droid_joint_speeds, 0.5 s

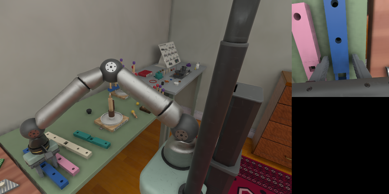R joints -9 55 47 89 -45 57 -110, 486 369 15, -1 0 -100, 0 100 0, 49. Torso joints 464. Base. Camera -98 526 618, 48 -75 -46, -83 -55 4

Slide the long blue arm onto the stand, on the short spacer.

[0.00, 0.00, 0.00, 0.00, 0.00, 0.00, 0.00, 1.00, 0.000, 0.000, 0.000, 0.000]
